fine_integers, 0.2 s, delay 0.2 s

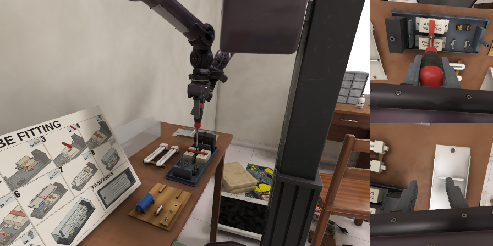R 335 -285 153, 41 11 -91, 26 -97 0, 46. L 244 -98 205, 1 0 -100, 1 100 0, 29. Base. Camera -16 635 454, 37 -86 -35, -91 -40 2
33511,-28478,15275,-29894,-3946,-6575,4583,24407,-9815,20453,223,31348,-3,2919,0,0,0

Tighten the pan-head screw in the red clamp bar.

33519,-28474,15291,-29897,-3947,-6577,4583,24397,-9766,21062,-7807,30391,56,1986,-4,0,-2
